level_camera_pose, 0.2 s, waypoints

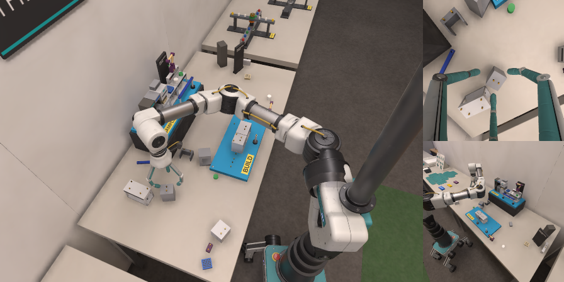R -206 970 540, 1 100 0, 11 0 -99, 75, tips 0 -43 199, 38 22 199, -38 22 199. Base. Camera 1084, -2 80 60, 100 3 0
R449743385501600500511500401075t500500500i500500500m500500500 B500500500

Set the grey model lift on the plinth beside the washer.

R445745383500600500508500400075i501500500
